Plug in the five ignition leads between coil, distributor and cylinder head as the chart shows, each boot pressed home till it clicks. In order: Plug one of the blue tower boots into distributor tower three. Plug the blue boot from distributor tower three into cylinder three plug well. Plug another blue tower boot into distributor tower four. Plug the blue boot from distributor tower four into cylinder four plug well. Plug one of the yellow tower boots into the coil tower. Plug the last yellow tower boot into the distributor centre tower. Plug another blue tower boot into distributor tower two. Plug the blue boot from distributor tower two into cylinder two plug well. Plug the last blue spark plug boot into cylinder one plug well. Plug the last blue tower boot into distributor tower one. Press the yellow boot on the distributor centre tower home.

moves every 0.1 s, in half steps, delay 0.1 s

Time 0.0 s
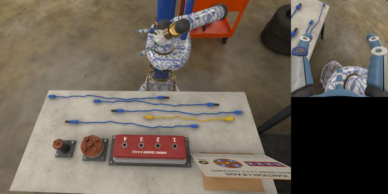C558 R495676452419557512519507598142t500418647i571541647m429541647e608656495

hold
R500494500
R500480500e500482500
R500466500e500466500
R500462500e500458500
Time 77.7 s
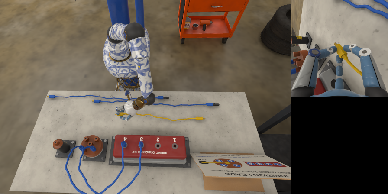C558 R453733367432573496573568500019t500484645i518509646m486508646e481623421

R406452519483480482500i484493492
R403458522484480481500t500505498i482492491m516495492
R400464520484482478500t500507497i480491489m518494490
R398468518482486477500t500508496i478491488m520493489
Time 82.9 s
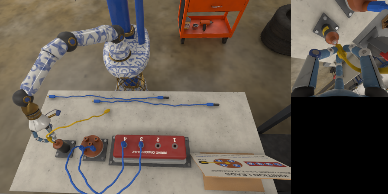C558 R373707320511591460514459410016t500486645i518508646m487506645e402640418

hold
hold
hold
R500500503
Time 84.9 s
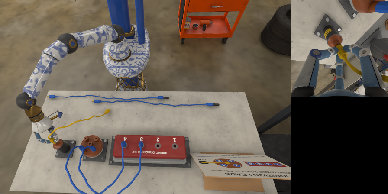C558 R373713321510591460514459410014t500489643i518509646m488507644e401642418

hold
R503512500
R501502498
R501498498
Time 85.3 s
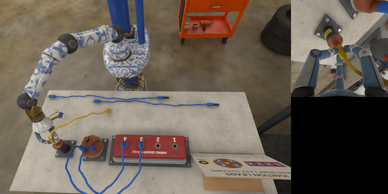C558 R373714321510591460513459410014t500489643i518510646m488507644e401642418

R502494501
hold
hold
hold
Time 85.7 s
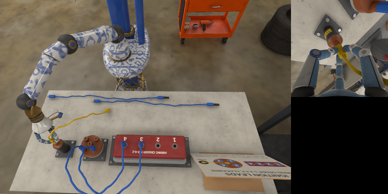C558 R373713321510592461514460409015t500488644i518509646m488506645e401642418

R500498500t500520488i468483477m528484478
Rt500507495i480490488m515492489
Rt500486502i502503499m493505500
Rt500477503i515510501m479513502
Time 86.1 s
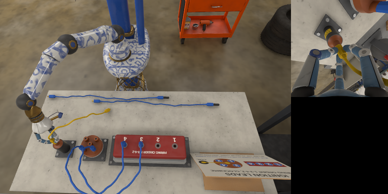C558 R373713320510592461514460409016t500486644i518509646m487506644e401642418

R498490506t500473503i517512501m477515503
R498482509t500484501i517511501m483510502
R503468520t500495500i512508500m494504500
R510456530503502500500
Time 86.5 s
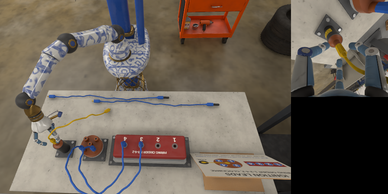C558 R373711322510592461514460409064t500460647i535520646m466520647e401638420

R530458553511510498500m501500500
R553468573518516499500i501501500
R570486580523520500500i498499500
R577502578524520498500i497498500
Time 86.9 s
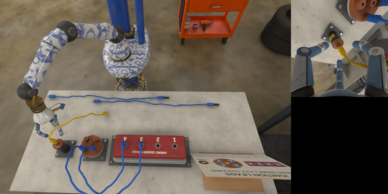C558 R379704332508594466508466406067t500461647i539523646m466520647e405626426

R579516575524520498500i496497500
R580524570526520499500i496497500
R580530570526520499500
R579534567524520498500
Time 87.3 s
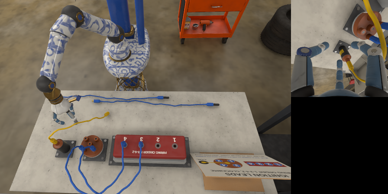C558 R398707349505598483491483402064t500461647i535520646m466520647e419612432

R581538566524518498500
R579542565526518499500
R576546562524520498500
R573550560523520500500
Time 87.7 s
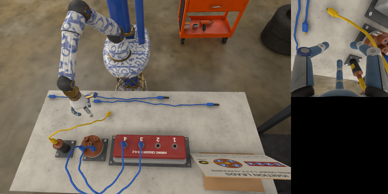C558 R414716364504600498477499403063t500461647i534520646m466520647e427609432

R566550555521518498500
R556550545518516499500
R539544532514512498500
R523536520510508500500
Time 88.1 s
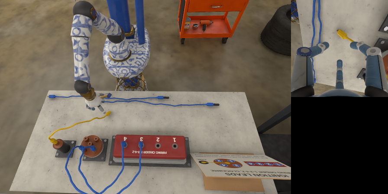C558 R428726375505599511465512407063t500461647i534520646m466520647e432610428

R510522510506504499500
hold
hold
hold
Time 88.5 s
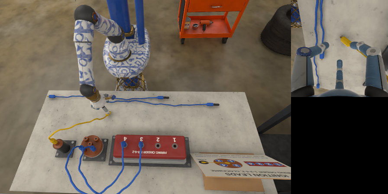C558 R430730376506599515462516409063t500461647i534520646m466520647e432612426

R504512491503496500500t500503500i498499500m502498500
R509528484504492498500t500506500i496498500m504497500
R512540481507490498500i496498500m504497500
R510542483507490498500t500506500i496498500m504497500
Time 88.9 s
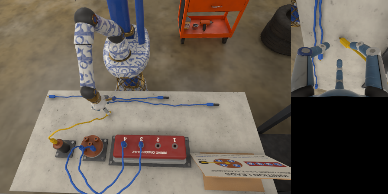C558 R431734374506598517466518408056t500465647i532519646m469518647e431617421

R507540490504490498500t500506500i496498500m504498500
R505536496504492498500t500506500i496498500m504498500
R503528502t500506500i496497500m504498500
R502520504t500506500i496497500m504498500
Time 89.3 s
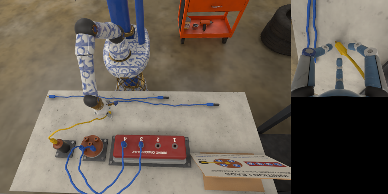C558 R433742373506597522472523407044t500472647i527516646m473515647e431623415

R500510503t500506500i496498500m504498500
Rt500506500i496498500m504498500
Rt500505500i496498500m504497500
R500500500t500505500i496498500m504497500
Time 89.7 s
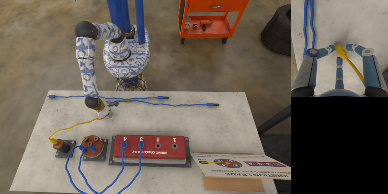C558 R433744373506597522472523407032t500480647i523513646m478513647e431623415

Rt500505500i496498500m504497500
Rt500506500i496498500m505498500
Rt500506500i496497500m505498500
Rt500506500i496497500m505498500
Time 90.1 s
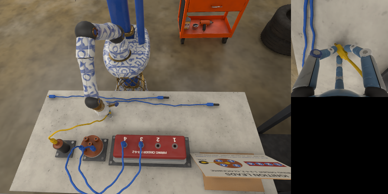C558 R433745373506597522472523407021t500486647i519511647m483510647e431623415

Rt500502499i497498499m503498499
Rt500504497i493497497m507495496
R500496500t500507495i490495494m511493493
R500490500i490496495m510495494
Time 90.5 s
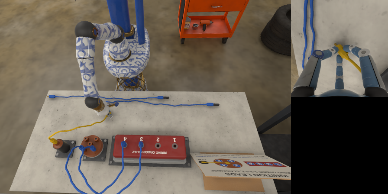C558 R433744373506597522472523407017t500489646i517509647m484508647e431623415

R500476500t500505497
R500464500t500503499i490497496m510498496
R500462500
R500466500
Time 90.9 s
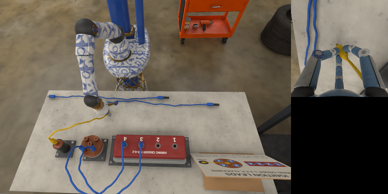C558 R433739373506597521472522407014t500491645i517509646m485507646e431620418

R500480500i489497495
R500492500t500501499i490498496m509499496
Rt500499500i492499497m508500497
hold
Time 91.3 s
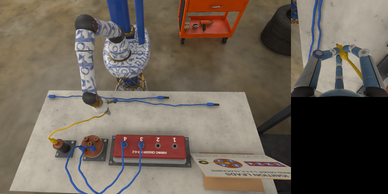C558 R433735373506597521472522407014t500491645i517509646m484508646e432618419

hold
R498478496493498502500
R495456486486496502500t500503499i488497495m512498495
R491440468479494504500t500506498i485496493m514497494
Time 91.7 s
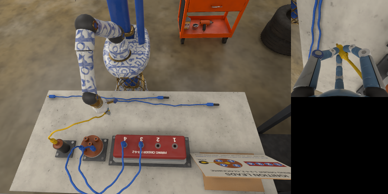C558 R432734372506598520472521406015t500490645i517509646m484508646e432617420

R486436449475494506500m515496493
R482436434472492507500t500504498i484495492
R480442430471492506500m515496493
R479448424471492506500t500503498
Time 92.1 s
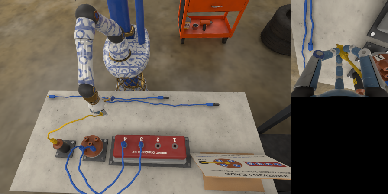C558 R429719360501600500477500403013t500493645i517509646m485508646e434610428

R479454422471492506500i483495492m517496492e491498506
R477458420472492507500
R479462419471494506500t500505497i481494490m519495490
R479468414471494506500t500506497i479493489m520495490
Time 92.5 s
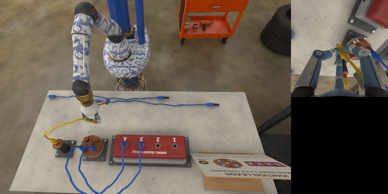C558 R424709343497598480484480403013t500492644i517509646m485508646e432611428

R479476414471492506500t500507497i478493488m521494489
R479488422472492507500t500506497
R483502432475494506500
R489514454482496504500m522494488
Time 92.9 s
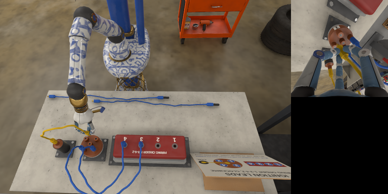C558 R421705327495593463489463408013t500493644i516509646m485508646e431613425

R494524475489498502500
R497520490t500505497m522495488
R501512498
R500504500i478494488m521495489
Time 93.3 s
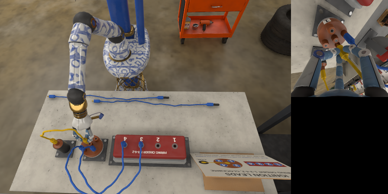C558 R419709320494589455492455411013t500493644i517509646m485508645e430617421

hold
Rt500504498m521496489
R502500501
hold
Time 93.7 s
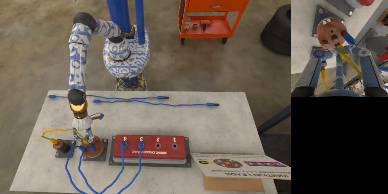C558 R419709320494589455492455411013t500493644i516510646m485508645e430617421

R502502501497500500500
R502506501493500500500
R502508501491500498500t500503498
R502510504493500500500
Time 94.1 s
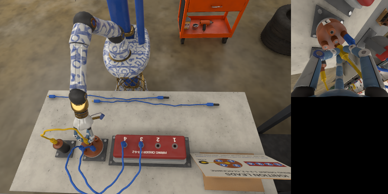C558 R419710320494587452491451413013t500493644i516510646m485508645e430616422

R502512501496500499500m522496489
R502514501t500503499
R500514500m522497489
R500514500
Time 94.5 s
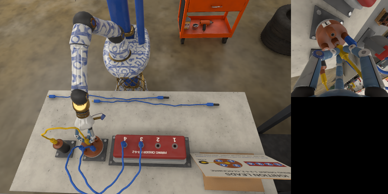C558 R420713320495586450491450414013t500493645i516509646m485508645e430617421

R500510500
Rt500502499
Ri477495488
R500504500500500500500
hold
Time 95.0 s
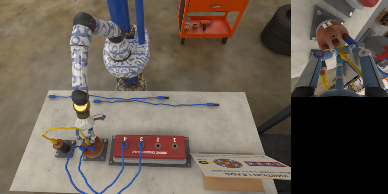C558 R420714320495586450491449414013t500493645i516510646m485508645e430617421

Rt500503499i474492484m525494486
R500506500t500511494i466487475m533489477
R500512500t500514491i462484470m537486472
R500520500
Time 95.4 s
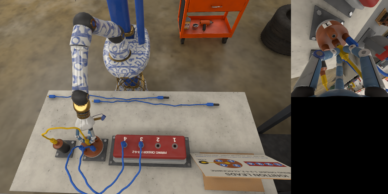C558 R420715320495586449491449414012t500494644i516509645m485508645e430617421

R500524500i463485471
R500524500t500512493i464486473m535488474
R500530500t500511494
R500530500
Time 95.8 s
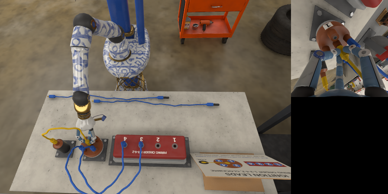C558 R420717321494586449491449415011t500495643i516510645m486508645e430618420

Rt500519486i469481477m531482476
R501514498
R501504498
R499488494t500512491m529488478
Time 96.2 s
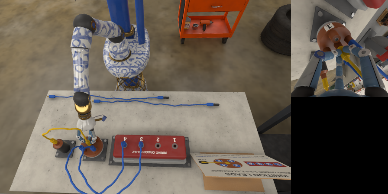C558 R420719321495586450491449414004t500501639i515504644m487502643e430619420

R499482494t500508496i479494487m523492485
Rt500485509i505509506m495508505
Ri501506505m499506504
Ri499505504m501505504
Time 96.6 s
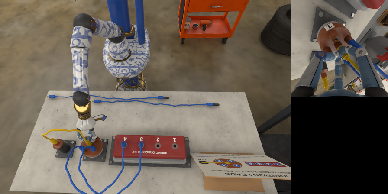C558 R420717321495586450491450414002t500499641i513502644m487502644e430618420

Ri496503501m504503501
Ri494502501m505502501
R499502494i493502500m506502500
Ri492502500m507501500
Ri496502499m503503499
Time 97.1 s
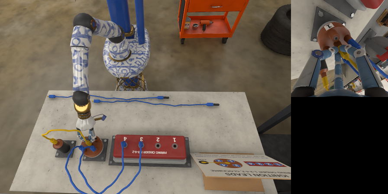C558 R420716321495586450491450414009t500488647i513501648m487501648e430618420

R500502497t500495500i504507499m496507499
R500502500t500489500i510511498m490511499
Rt500485500i516516498m484515499
R500498500t500483500i520518498m480518498
R499494504t500484500i516512500m485511500
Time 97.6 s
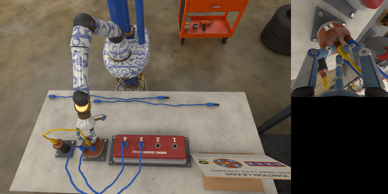C558 R420717321495586450491449414037t500475647i524513645m476513646e430617421

R501486508i508504501m493504501
R503476520502498501500i501499501
R503466530503496502500i499498501
R503466540508490506500
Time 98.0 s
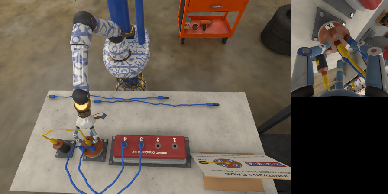C558 R420714323495586450492450414063t500462647i535520646m466521646e430615423

R506474545516482512500
R507484548520476517500
R507492550521474518500
R506496552524474518500
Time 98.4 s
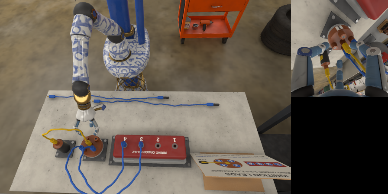C558 R421708334492591458509459409062t500462647i534519646m466520646e432609430

R507502550524474518500
R507506550522474517500
R506510552522474517500
R505512549521474518500
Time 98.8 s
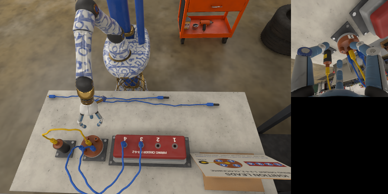C558 R423709345487595471530476408062t500461647i534519646m466520646e435606433

R505514549523474520500
R505516549523474520500
R505516549521476518500
R505518549522476517500
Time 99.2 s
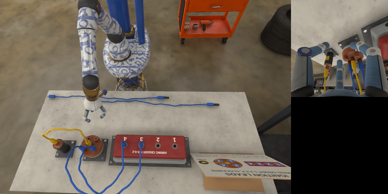C558 R423712356478596483550496413062t500461647i534519646m466520646e438605434

R505518549522474517500
R504520548521474518500
R504522548521474518500
R504522548521476518500
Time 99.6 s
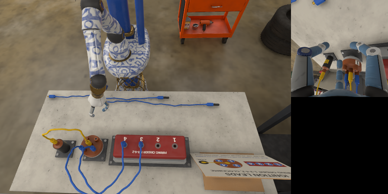C558 R424716367468594492564516425062t500461647i534519646m466520646e441605434

R504524548524476518500
R504524548524474518500e508506489
R503524545521474518500
R501526546520476517500
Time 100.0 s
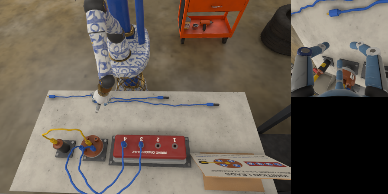C558 R425721376458591500573534440062t500462647i534519646m466520646e443605433

R502526547521476518500
R501528546521474518500
R499530544521474518500
R496530545521474518500
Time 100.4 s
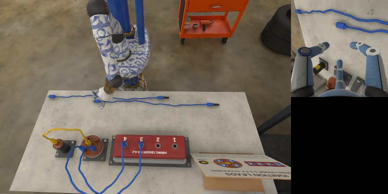C558 R425727386444583504577553464062t500461647i534519646m466520646e448608428

R497530543521476518500
R495530539521476516500
R490530533519478514500
R488528526513484512500
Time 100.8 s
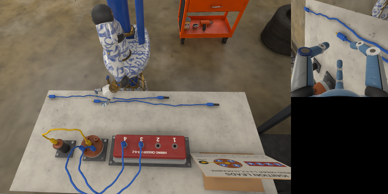C558 R423733395434575505574566487062t500461647i534519646m466520646e453613423

R488524516508490509500
R491514508505494504500
R496506502
hold
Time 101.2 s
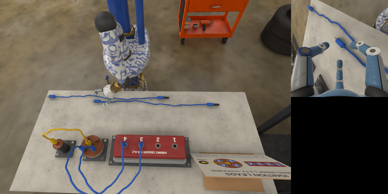C558 R421738398430571504571570496062t500461647i534519646m466520646e454616419

hold
R490510500t500502499i499500500m501499500
R480522500t500506499i496498500m504497500
R473530500
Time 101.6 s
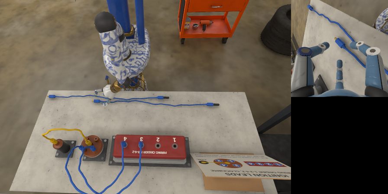C558 R420739398430571504571570496061t500463647i534519646m467520646e453617418

R470530500t500504500i496498500m504497500
R472528501500500500500t500504500i496498500m504498500
R476524502t500504500i496498500m504498500
R482520501t500504500i496498500m504498500
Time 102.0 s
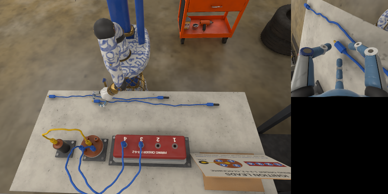C558 R414746398430571504571571496049t500469646i529517646m472516646e452622413

R487514500t500504500i496498500m504498500
R493508500t500504500i496498500m504498500
R496508499t500504500i496499500m504498500
R497510500t500504501i496500501m504499501
